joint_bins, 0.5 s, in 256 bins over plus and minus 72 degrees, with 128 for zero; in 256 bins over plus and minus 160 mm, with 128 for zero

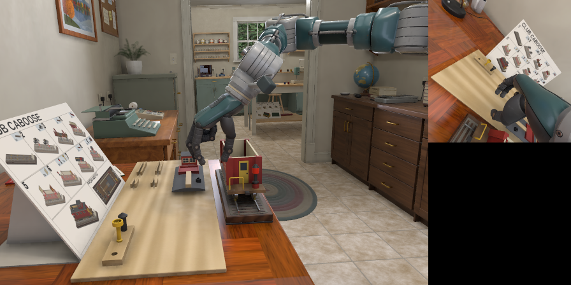R joints 97 57 -111 114 49 -68 75, 553 -217 163, -1 -11 -99, 99 -13 0, 35, tips 15 22 124, 24 72 126, 6 72 125, -10 41 66, -21 39 59. Torso joints 675. Base. Camera 749 438 358, -28 -93 -23, -95 30 -3

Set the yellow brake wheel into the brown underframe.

119 104 133 78 149 156 95 93 128 128 128 128 128 128 128 128 128 128 128 128 128 128 128 127 128 128 128
